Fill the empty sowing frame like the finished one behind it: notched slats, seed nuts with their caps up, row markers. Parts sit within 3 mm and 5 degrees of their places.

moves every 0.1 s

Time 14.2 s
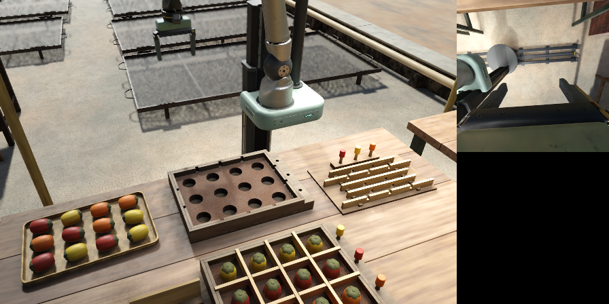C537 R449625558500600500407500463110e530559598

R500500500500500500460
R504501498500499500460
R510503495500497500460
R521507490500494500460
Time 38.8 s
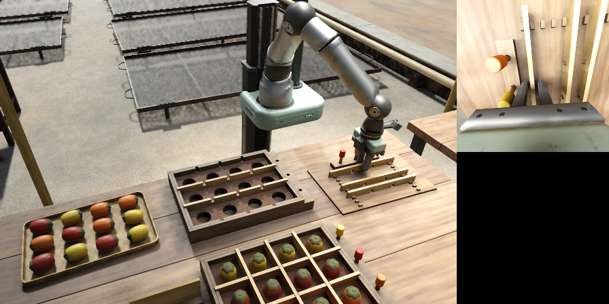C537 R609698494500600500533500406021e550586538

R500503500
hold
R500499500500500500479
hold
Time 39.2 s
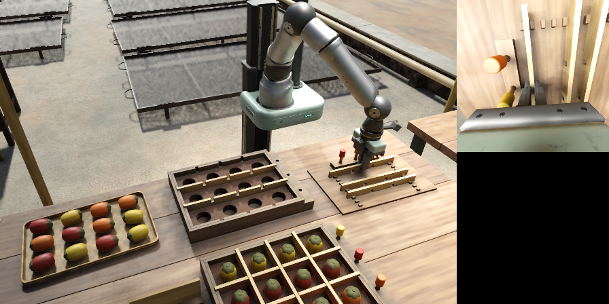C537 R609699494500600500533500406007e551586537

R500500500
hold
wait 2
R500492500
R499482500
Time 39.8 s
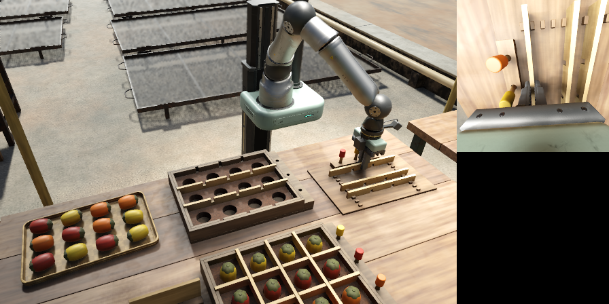C537 R609697494500600500533500406007e550586538

R495469498500501499500
R488460496500504500500
R473463493500510500500
R459475489500515500500
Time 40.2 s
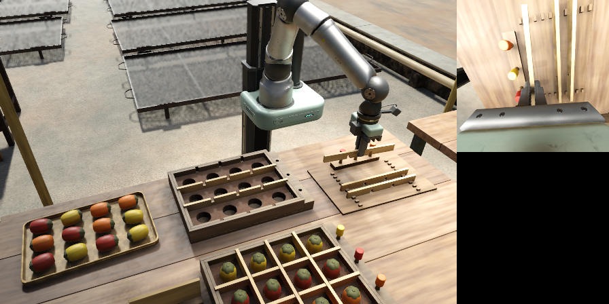C537 R600682491500600499523499403007e545579546

R449486485500518499500
R448493485500519499500
R447498485500519500500
R447500485500519500500e480499505
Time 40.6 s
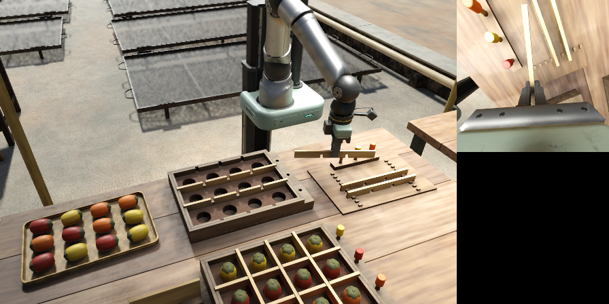C537 R580679485501600499498499400007e537575551

R447500484500518500500
R446500484500518500500
R447500485500519500500
R447500485500519500500
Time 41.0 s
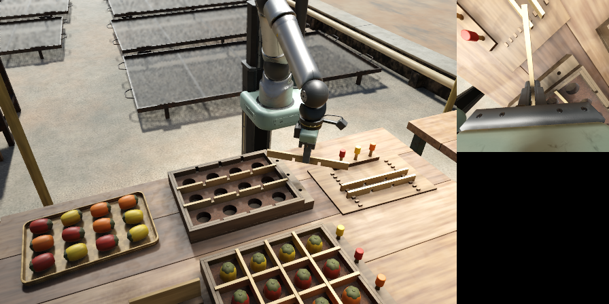C537 R557679478501600499470500405007e529576552

R447500485499519500500
R446500485499519500500
R447500485500518500500
R447501484500518500500
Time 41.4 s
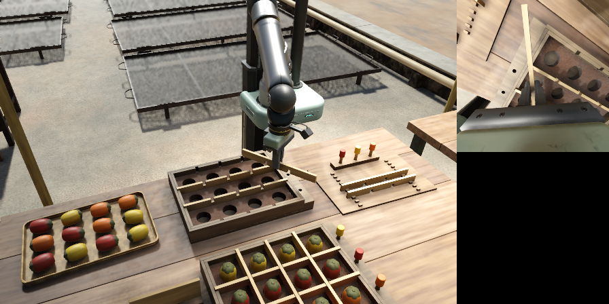C537 R533679471501600498444499417007e522578551

R447500484500519500500e481511494
R446500485499519500500e480513493
R446500485499519500500
R447500485500519500500
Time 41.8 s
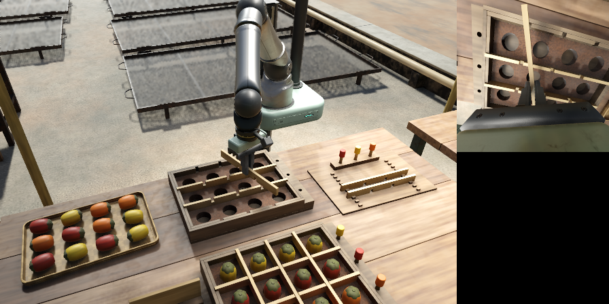C537 R507679463501600497421499439007e514584548

R447500485500519500500
R447502484499518500500
R450504485499515500500
R456507488500511500500
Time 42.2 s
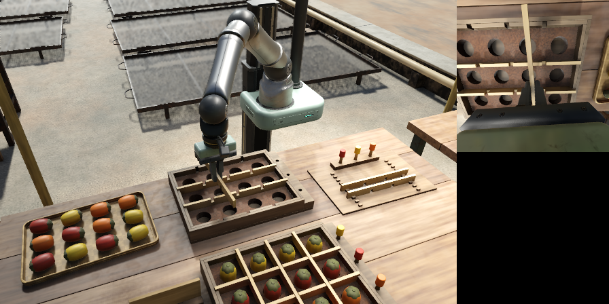C537 R485680456501600497408500461007e506593542

R473511493500506500500
R491514497
R500509499
hold
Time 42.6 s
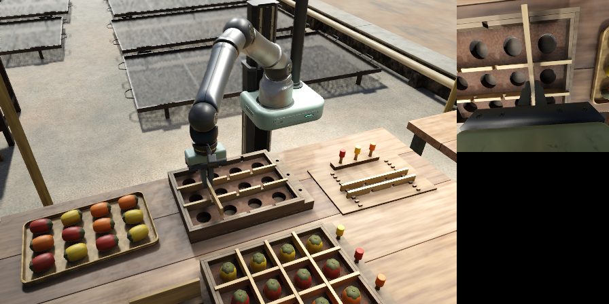C537 R480684455501600497407500464007e504598539

R500500500
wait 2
R501502501
R501504501
R500505500
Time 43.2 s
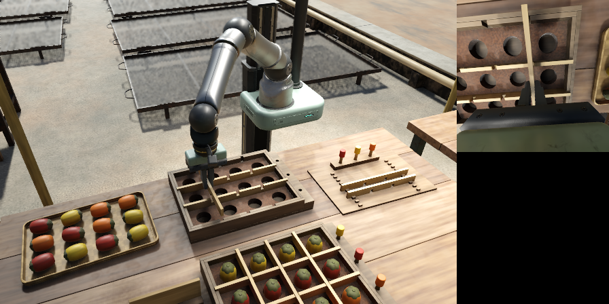C537 R480685455501600497407500464007e503598539

R500505500
R500505500
R500505500
R499505500
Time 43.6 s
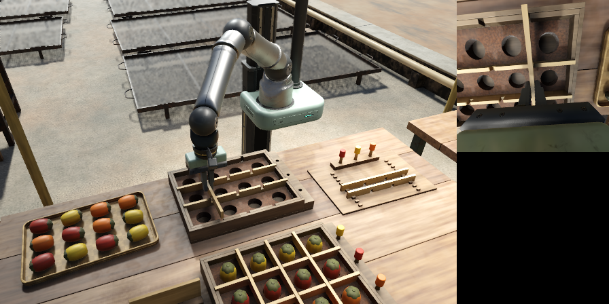C537 R480688455501600497407500464007e503599539

R499505500
R499505500
R500505500
R500505500
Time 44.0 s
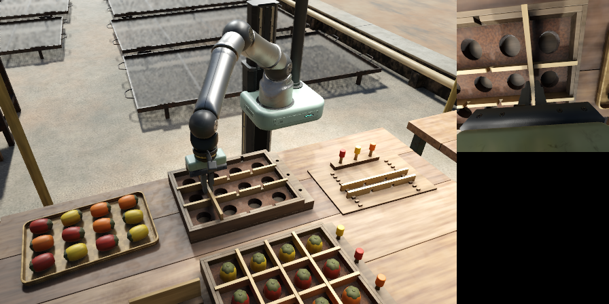C537 R480690455501600497407500464007e503600538

R500504500501500501500
R500504500
R500505500501500501500
R500505500502500500500
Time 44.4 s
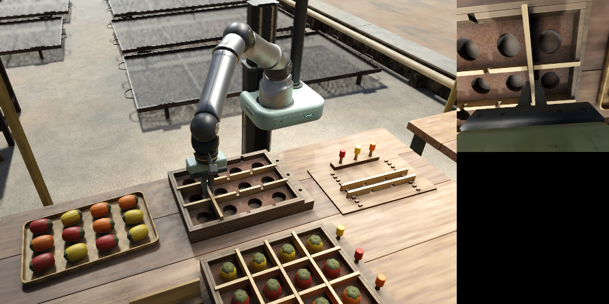C537 R480692455500600498407499464007e503601537

R500504500502500500514
R500502500
hold
hold
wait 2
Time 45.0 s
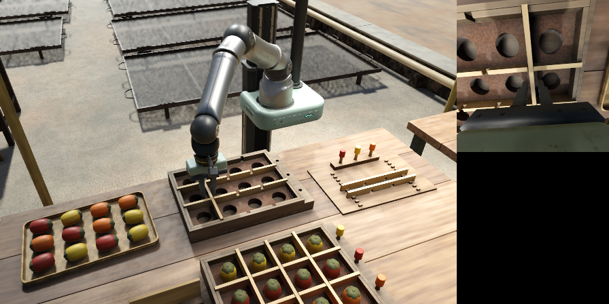C537 R480693455500600500407500464021e503602536

R500492500
R501482500500499500500
R503468500500497500500
R507457501500493500500
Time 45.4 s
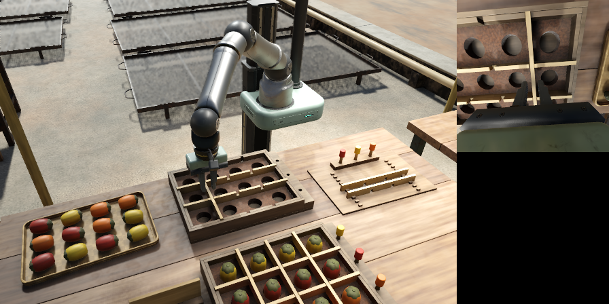C537 R481685455500600500407500462021e505599538

R518453503500489500500e508479513
R530458505500486500500e511477514
R541469506500484500500
R550480507500483500500
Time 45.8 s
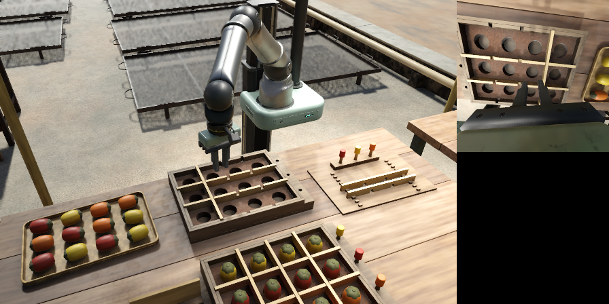C537 R490669456500600499415499447021e510589544

R554491508501483500500
R555497508501484500500
R555499508500484500500
R555500508500484500500
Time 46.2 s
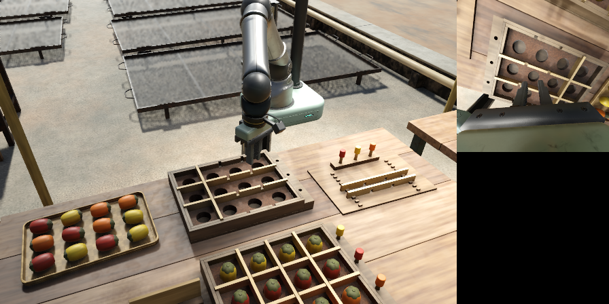C537 R514665460499600500431500427021e519582548

R555500509500484499500
R555500508500484499500
R555500508500484500500e514495501
R556501508501484500500e513497499
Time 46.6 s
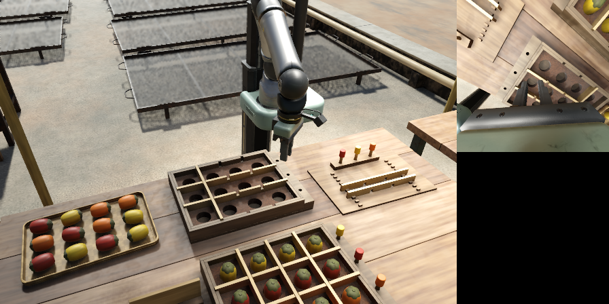C537 R538665464500600499451499413021e526578550

R555500509500484500500e515498498
R555500509500484500500
R555500508500484500500
R555500508500483499500
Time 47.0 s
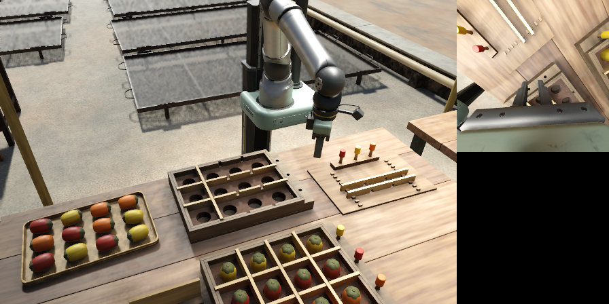C537 R565665469499600500477499403021e533577549

R556500508500483499500
R555500508500484500500
R555501508500484500500
R555503509500484500500
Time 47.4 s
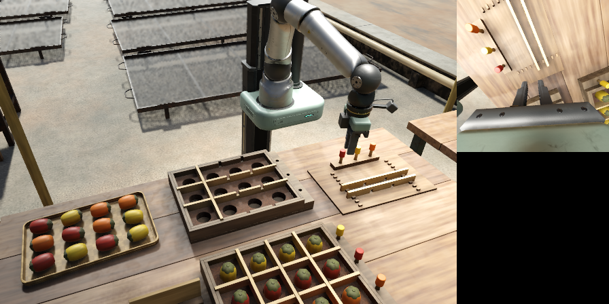C537 R589665473500600500502500400021e542579545

R554509508500484500500
R550517507500484500500
R540528505500485499500
R529535504500487499500e511519481
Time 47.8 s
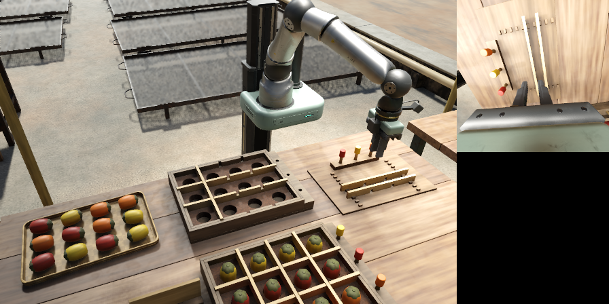C537 R609671476500600500523500403021e551585539

R515531503500492500500
R505521501
R501510501
R500503500
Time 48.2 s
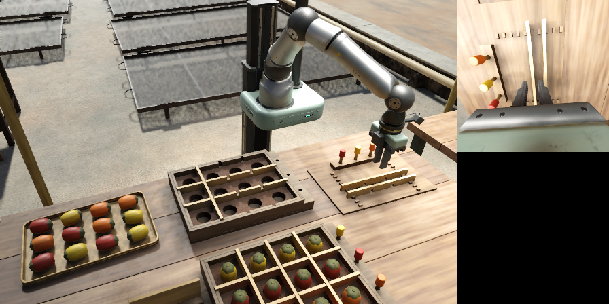C537 R615682478500600500533500406021e553590535

hold
hold
R500509500
R500519500
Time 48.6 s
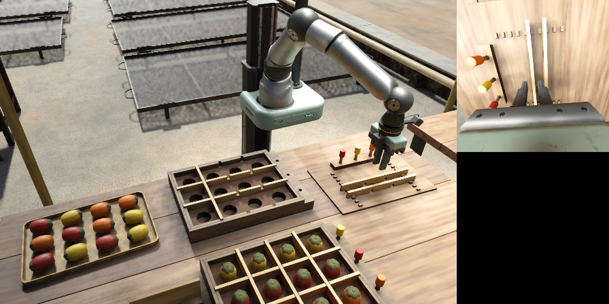C537 R615685478500600500533500406021e553590534

R500529499
R499534500
R499529500
R500518500
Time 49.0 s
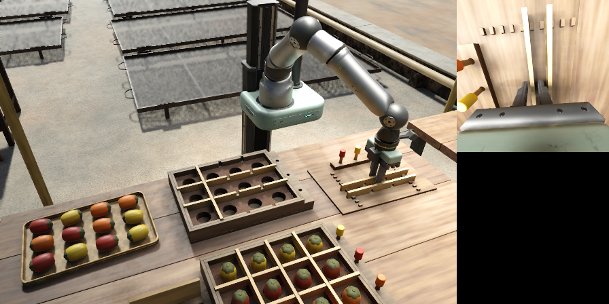C537 R615698477500600500533500406021e555595530

R500508500
hold
R500500500
R500500500500500500479
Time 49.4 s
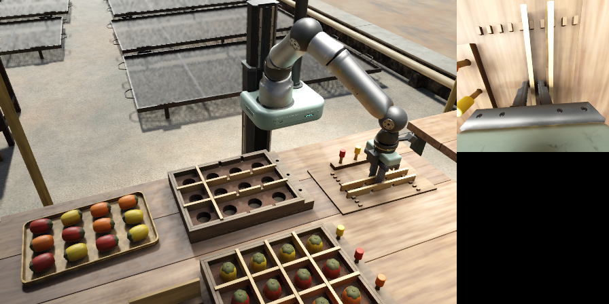C537 R615699477500600500533500406020e555596530

hold
hold
hold
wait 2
R500492500
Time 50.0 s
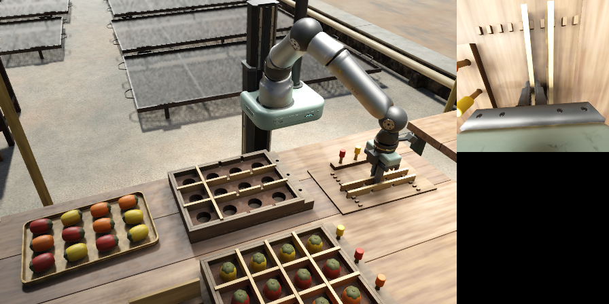C537 R615699477500600500533500406007e555596530

R499483500
R493472500500501500500
R484466498500503500500
R471470496500509500500
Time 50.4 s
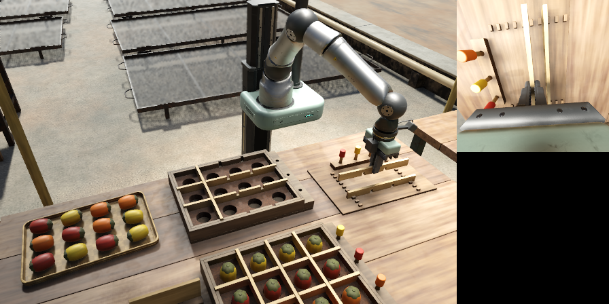C537 R610686477500600499529499404007e552590534

R460481496500515499500
R454491495500518499500e475488512
R453495494500519500500
R454497494500519500500
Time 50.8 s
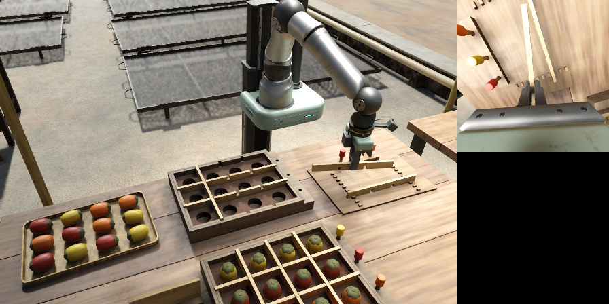C537 R590682474501600499502499400007e542584539

R454498495500519500500
R453499495500519500500
R453499494500519500500
R453498494500518500500
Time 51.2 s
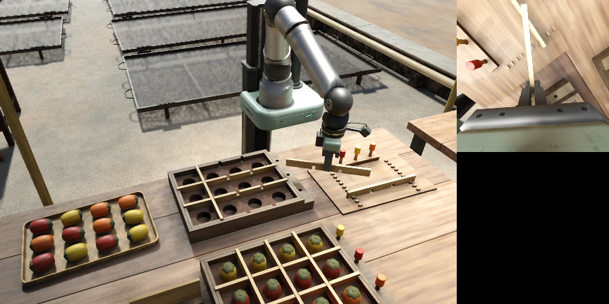C537 R569682471501600499473499404007e535581544

R453498494500518500500
R453499495500519500500
R453499495500519500500
R453499494500518500500
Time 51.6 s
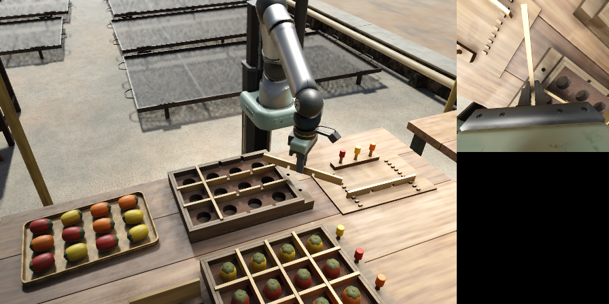C537 R549681469501600499447499415007e529580547

R453498494499518499500e482501503
R453498495499519499500
R453499495500519500500
R454499494500519500500
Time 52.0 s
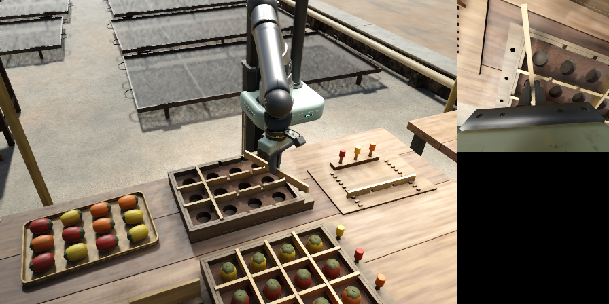C537 R528681466501600498425499434007e522581548

R454499494500519500500
R453499495500518500500
R454500494500518500500
R455502495500515500500
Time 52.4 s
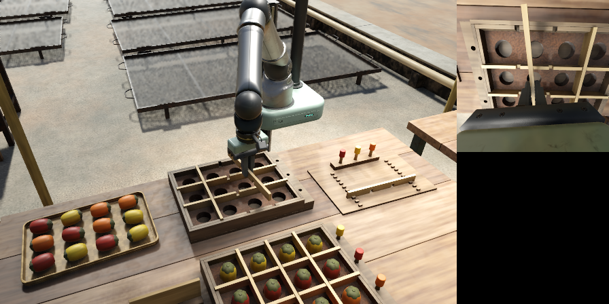C537 R508680463501600498410500457007e516584547

R460505495499512500500
R475509497499507500500
R491512499
R499509500
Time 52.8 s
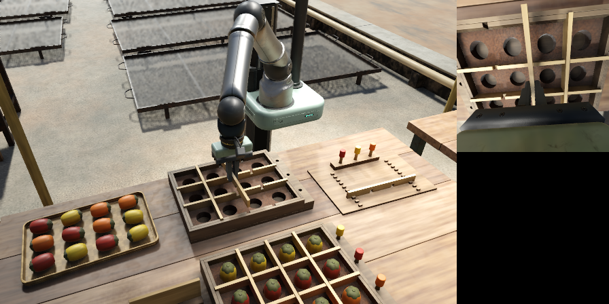C537 R499685462501600497407500464007e512587545

hold
hold
hold
R501501500
R501503500
